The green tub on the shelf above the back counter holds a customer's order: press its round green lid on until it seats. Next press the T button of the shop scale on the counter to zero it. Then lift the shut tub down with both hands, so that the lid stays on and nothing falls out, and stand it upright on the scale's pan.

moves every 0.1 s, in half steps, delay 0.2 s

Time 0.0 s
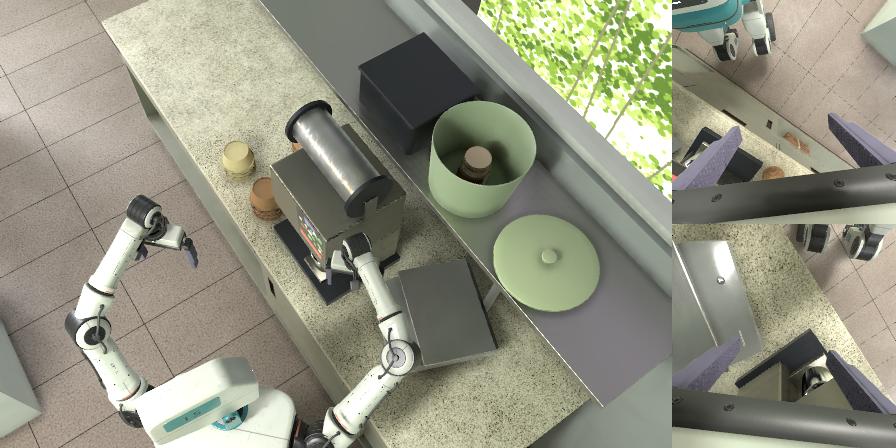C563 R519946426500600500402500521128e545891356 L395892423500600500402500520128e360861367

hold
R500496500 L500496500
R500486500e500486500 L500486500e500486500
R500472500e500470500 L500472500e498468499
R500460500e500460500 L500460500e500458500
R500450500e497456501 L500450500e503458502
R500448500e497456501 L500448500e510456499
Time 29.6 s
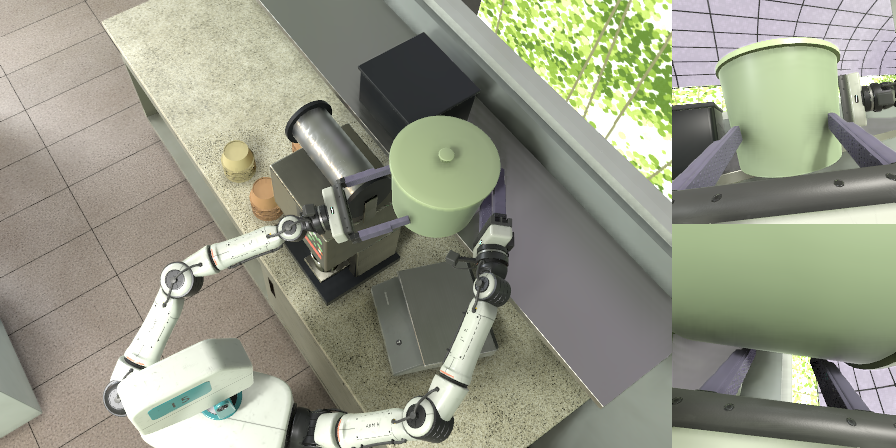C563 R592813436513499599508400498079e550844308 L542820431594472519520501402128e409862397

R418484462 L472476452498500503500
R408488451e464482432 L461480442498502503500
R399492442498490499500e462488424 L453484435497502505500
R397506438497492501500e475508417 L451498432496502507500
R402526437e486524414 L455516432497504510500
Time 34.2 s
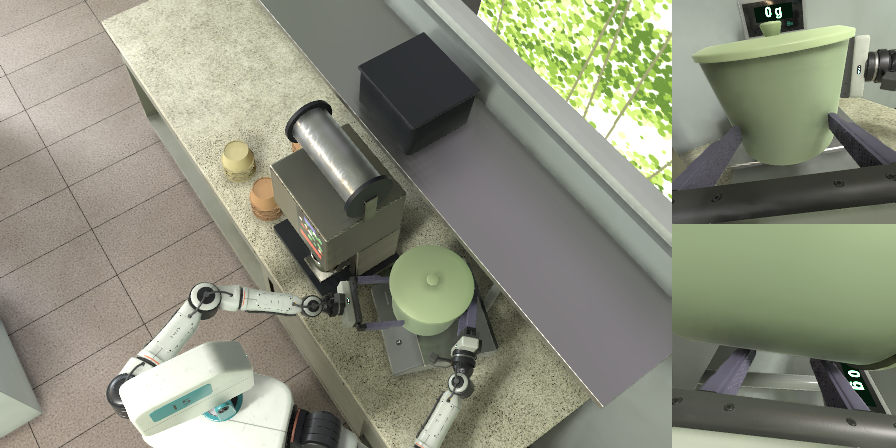C563 R604947417520499598507400498079e547958291 L552955415596523514514500401128e415918403

R471536507e500540500 L516528493e514538492
R471528507e506532497 L516518493e515528494
Re506516497
L516506493
hold
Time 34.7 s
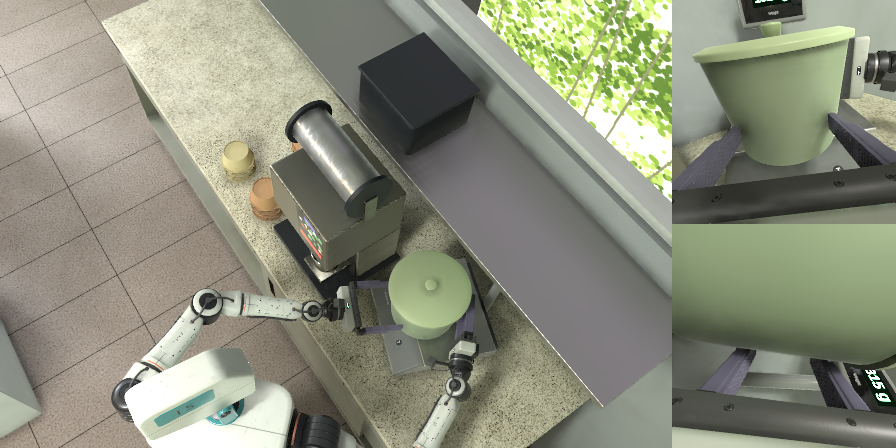C563 R604953417520499598508400497079e548966290 L552961415597521514514500401128e415926403

hold
R471512507
R478510506 L516504493
R487508502500492500500 L516502493
R500506500500496500500e502498501 L516500493
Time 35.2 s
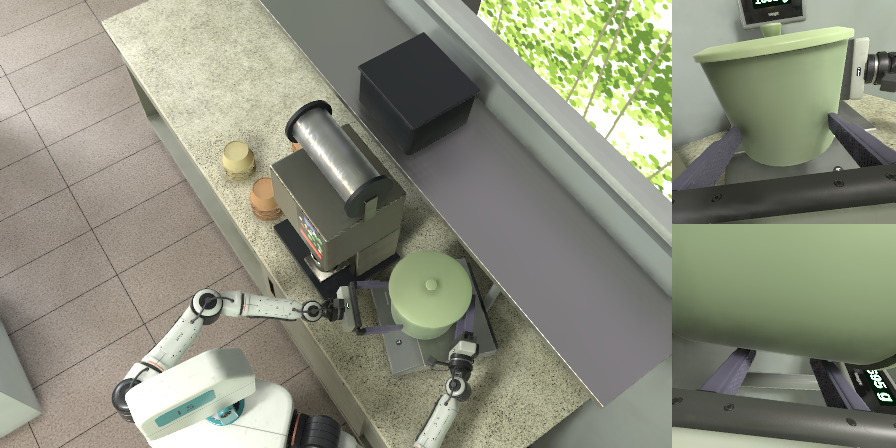C563 R604954417519499598508400497079e548966290 L553961415597521514514500401128e415926403

R515500494500498500500e511486497 L513498493
R530484482498496508500e522472494
R542460469497492519500
R540440456497494526500
R534430448497500530500
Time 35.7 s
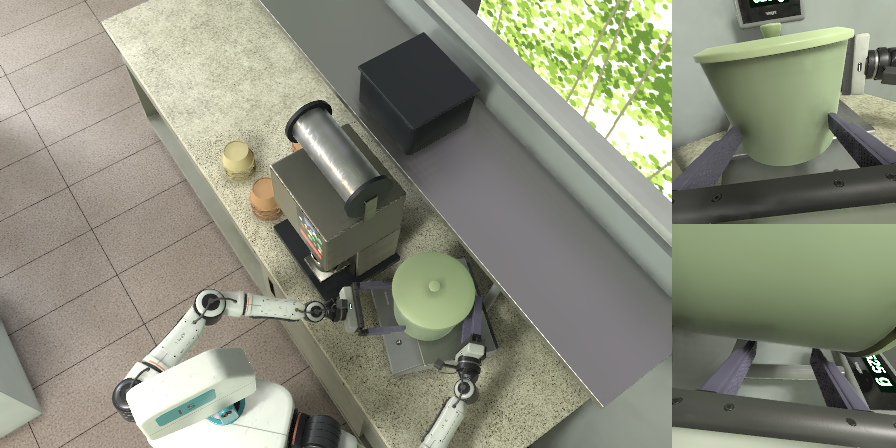C563 R611950413516501599515401499079e553960289 L554960414597522513513500401128e417925402

R521422450498502533500
R509416455499502536500
R495412463499502543500e512440466
R477412476499504547500e509444471
R456422494499504552500
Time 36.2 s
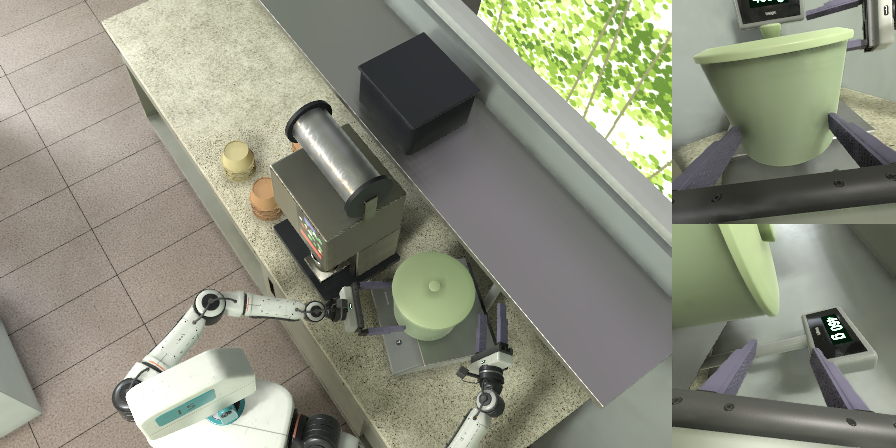C563 R616928399516509598548412501079e559941277 L554960414597522513513500401128e417925402

R438438509499504555500
R425458525499506555500
R418476537499508552500e508460498
R415496547500508550500e510466506
R416510552500508550500e514470517
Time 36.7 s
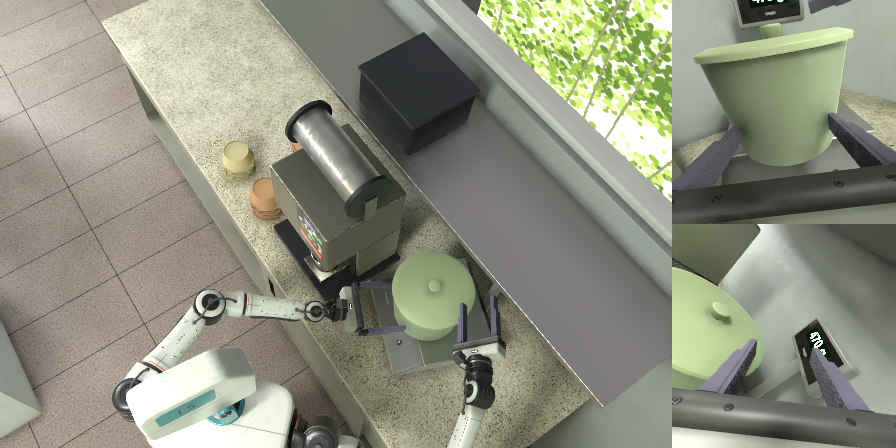C563 R598913403514519597584445498079e561927273 L554960414597522513513500401128e417925402

R422524555498510549500e518474526
R431536555498512549500
R449552552496514548500
R467558543496514544500
R484546525496510528500
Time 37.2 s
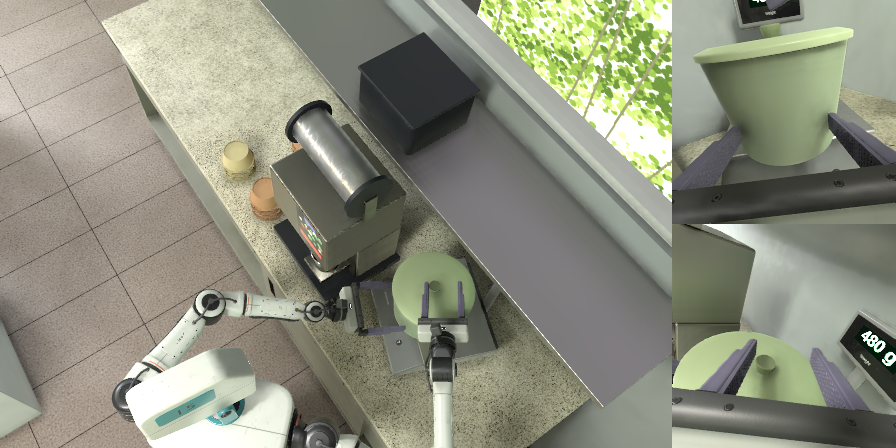C563 R578921418514527595599488489079e566920281 L554960414597522513513500401128e417925402

R496528507
hold
R501504498
hold
hold
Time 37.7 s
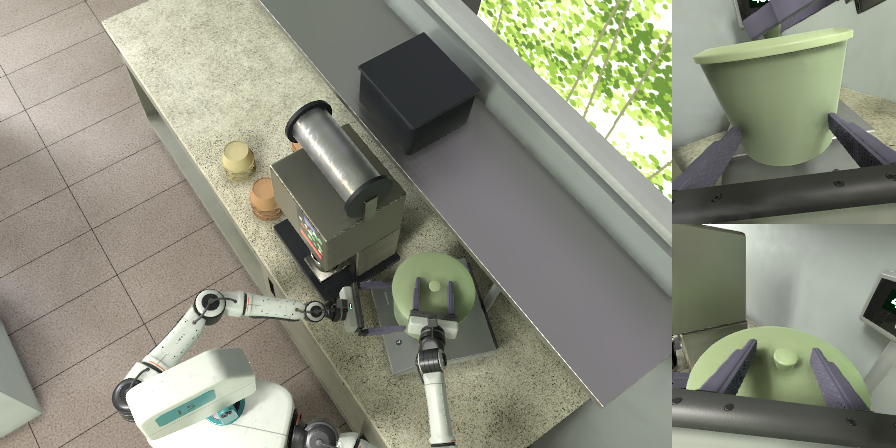C563 R576928421514531594599499485079e567919283 L554960414597522513513500401128e417925402

R500500500500500500460
R500500500500500500460
R500500500500500500460
hold
R500498500500500500460
R500500500500500500460
R500500500
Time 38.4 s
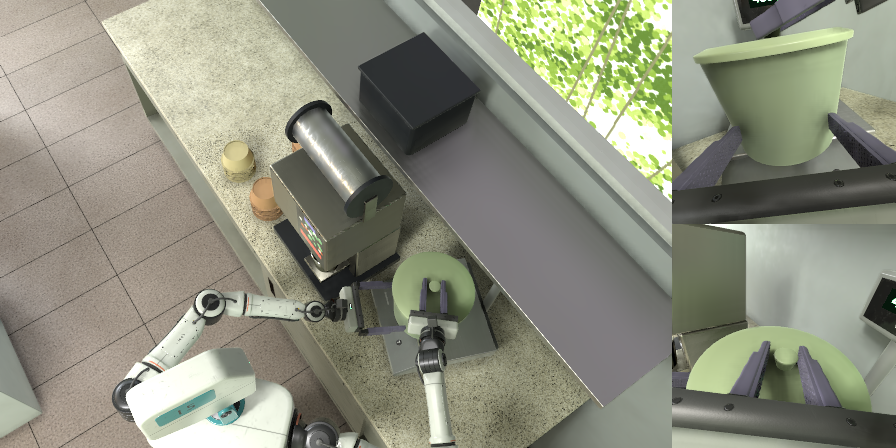C563 R576928421514531594599499485039e567919283 L554960414597522513513500401128e417925402

hold
hold
hold
R500500500
R511500501
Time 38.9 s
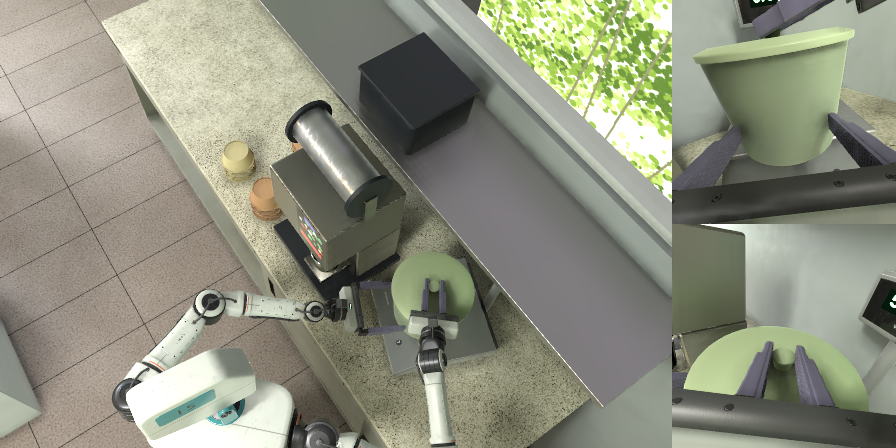C563 R576928421514530594599499485032e567919283 L554960415597522513514500401128e417925402

R522500501
R537500500
R546500500
R550500500
R548500499
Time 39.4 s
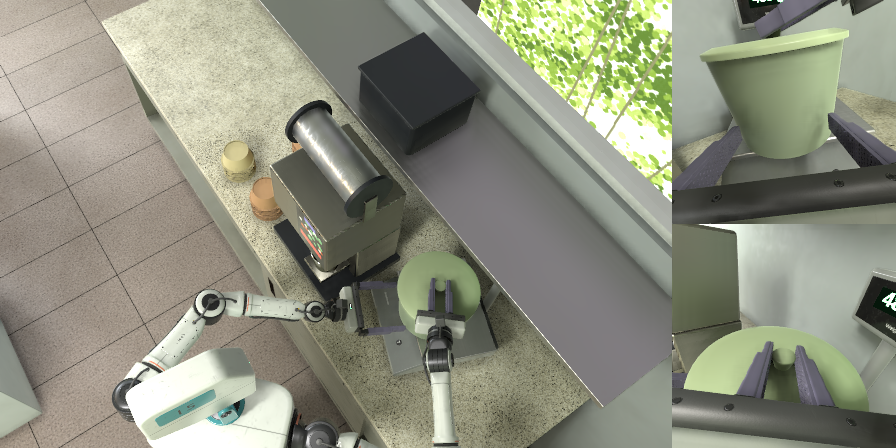C563 R583928421514531594599500486032e567918284 L554960414597522513513500401128e417925402

R539500499
R527500501
R515500502
hold
hold
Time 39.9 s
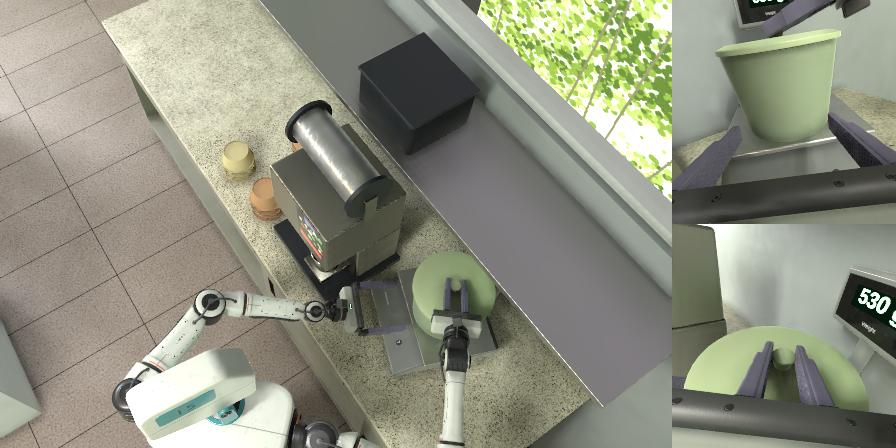C563 R592928421514531594599500485032e568917285 L554960414597522513513500401128e417925402

hold
R500500500500500500540
R500500500500500500540
R500500500500500500540
R500500500500500500540
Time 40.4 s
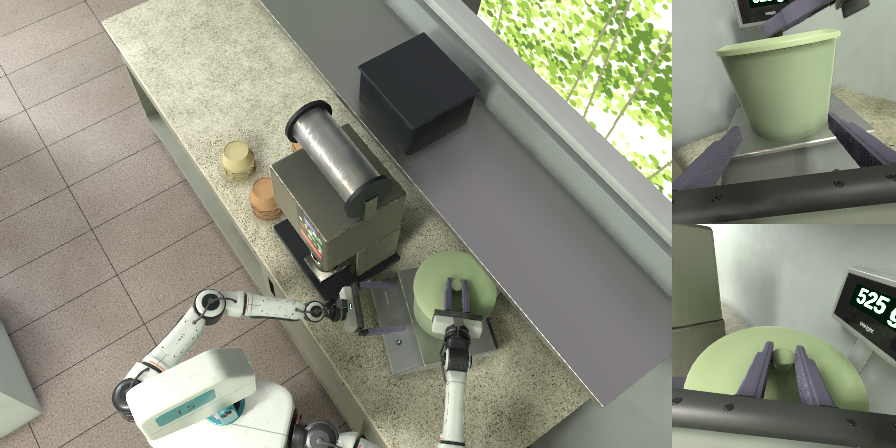C563 R592928421514531594599500485032e568917285 L554960414597522513513500401128e417925402

R500500500500500500526
hold
hold
hold
R499490493 L496498500
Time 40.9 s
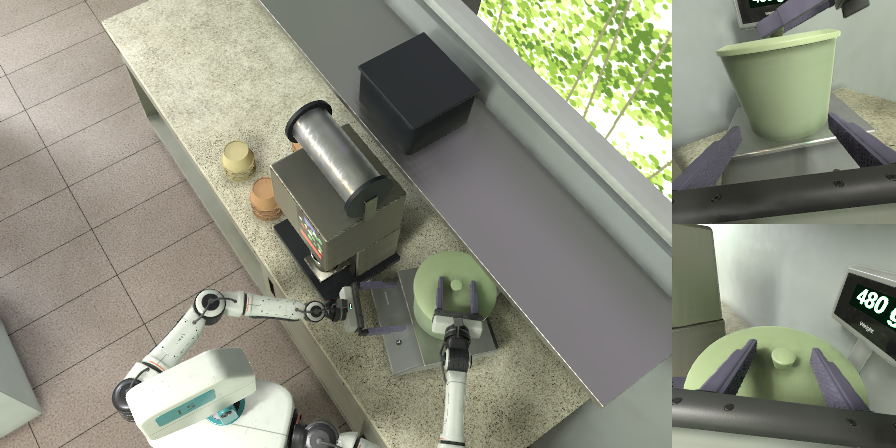C563 R592928421514531594599500485079e568917285 L554960414597522513513500401128e417925402

R496472482e495510488 L485496498
R494448469e492516482 L472494496
R495430456 L463492496
R493430455 L464490494
R494446465 L472494496
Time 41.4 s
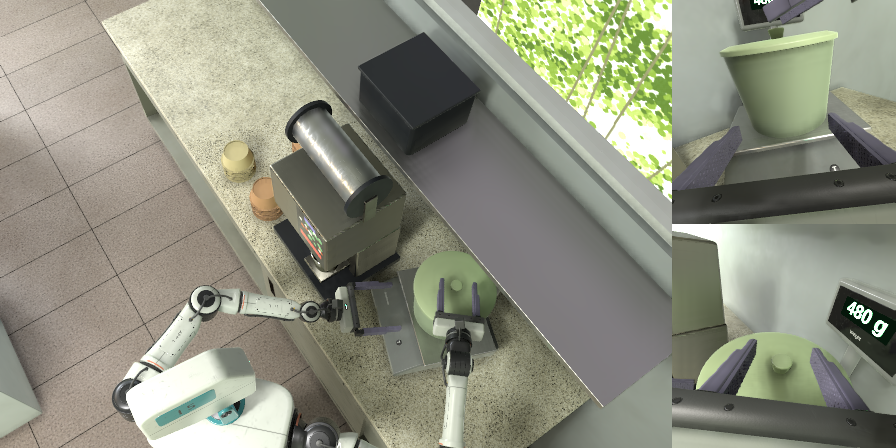C563 R591917415514530594599500485079e566920281 L549959414597522513513500401128e412922405

R497466480 L483496498
R498488492
hold
R500500500
hold
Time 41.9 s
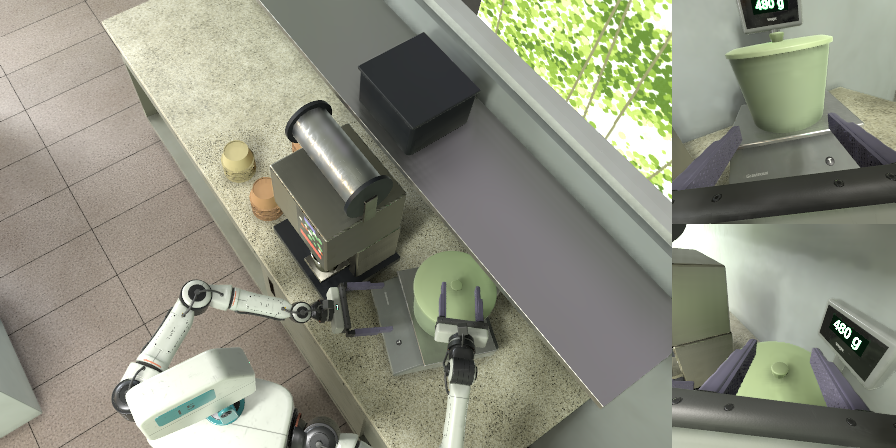C563 R590909409514531594599500485079e565920280 L545958413597522513513500401128e408920407

hold
hold
hold
hold
hold
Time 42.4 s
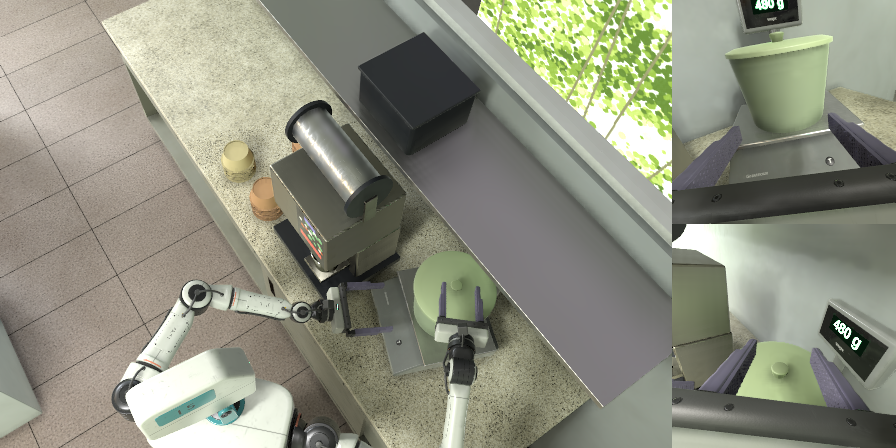C563 R590909409514531594599500485079e565920280 L545958413597522513513500401128e408920407

hold
